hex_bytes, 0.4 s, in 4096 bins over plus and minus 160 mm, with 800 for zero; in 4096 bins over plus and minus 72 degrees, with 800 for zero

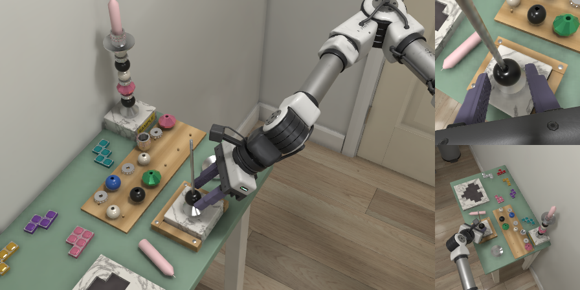R -27 888 654, -70 71 -10, -15 0 99, 42. Camera 977, 1 75 66, 100 -1 0

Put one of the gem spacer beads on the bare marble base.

85799C6B78008008009D8
